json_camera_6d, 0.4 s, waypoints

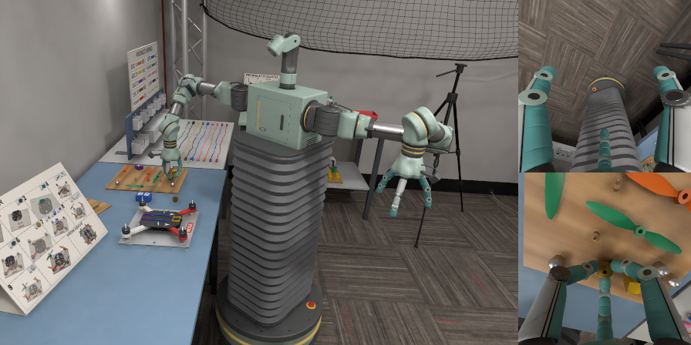R -421 15 1808, -6 91 41, 11 -40 91, 19, tips 0 -17 147, 16 9 146, -14 9 146. L 417 85 1115, -7 91 41, -52 32 -79, 142, tips 0 82 147, 71 -41 147, -71 -41 147. Base. Camera 810, 6 -91 -41
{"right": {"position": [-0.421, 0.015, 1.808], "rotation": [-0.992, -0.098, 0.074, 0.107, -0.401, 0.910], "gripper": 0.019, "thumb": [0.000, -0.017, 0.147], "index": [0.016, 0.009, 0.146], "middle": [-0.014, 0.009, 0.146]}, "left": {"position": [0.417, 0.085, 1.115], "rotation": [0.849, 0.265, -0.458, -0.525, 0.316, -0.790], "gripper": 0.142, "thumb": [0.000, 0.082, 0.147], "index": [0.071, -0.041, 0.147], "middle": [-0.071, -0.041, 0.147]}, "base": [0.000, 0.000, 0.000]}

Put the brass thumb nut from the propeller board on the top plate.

{"right": {"position": [-0.414, -0.003, 1.765], "rotation": [-0.989, 0.002, -0.148, -0.135, -0.414, 0.900], "gripper": 0.005, "thumb": [0.000, -0.008, 0.142], "index": [0.005, 0.003, 0.141], "middle": [-0.004, 0.002, 0.141]}, "left": {"position": [0.418, 0.085, 1.116], "rotation": [0.849, 0.265, -0.457, -0.525, 0.316, -0.790], "gripper": 0.142, "thumb": [0.000, 0.082, 0.147], "index": [0.071, -0.041, 0.147], "middle": [-0.071, -0.041, 0.147]}, "base": [0.000, 0.000, 0.000]}
